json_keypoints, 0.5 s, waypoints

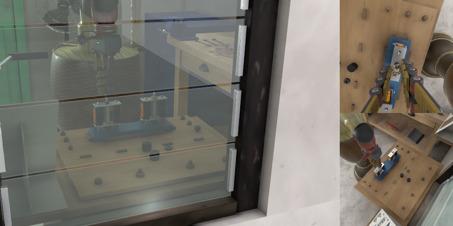R 473 -118 176, 0 0 -100, -98 -20 0, 19. Base. Camera 1772 -566 596, -83 43 -34, 45 89 2
{"arm": {"points": [472.3, -118.9, 295.7, 492.1, -114.5, 175.8, 453.5, -122.3, 175.6]}, "base": [0.0, 0.0, 0.000]}

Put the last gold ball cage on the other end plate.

{"arm": {"points": [470.4, -117.7, 276.7, 481.6, -117.4, 156.8, 462.0, -121.4, 156.7]}, "base": [0.0, -0.2, 0.000]}
